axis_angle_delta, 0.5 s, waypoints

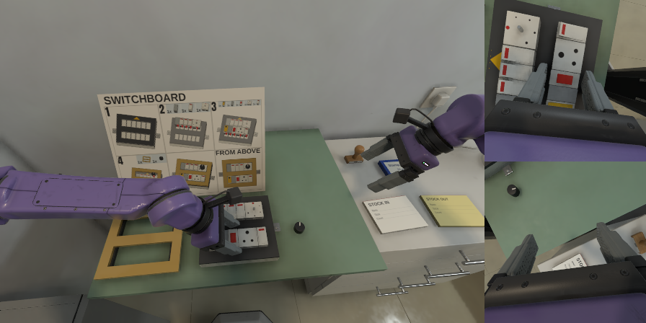R 443 -351 134, 13 48 -87, 97 -26 1, 94. L 325 5 53, 1 -50 -86, -100 -2 0, 56. Base. Camera 128 -5 553, 65 -4 -76, -6 -100 0

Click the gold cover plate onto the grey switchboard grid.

right position: 0.0 0.0 0.0
left position: 0.8 6.8 4.0; rotation: 0.87 -0.15 0.48 1.3; gripper: 5.3
base: 0.0 0.0 0.0
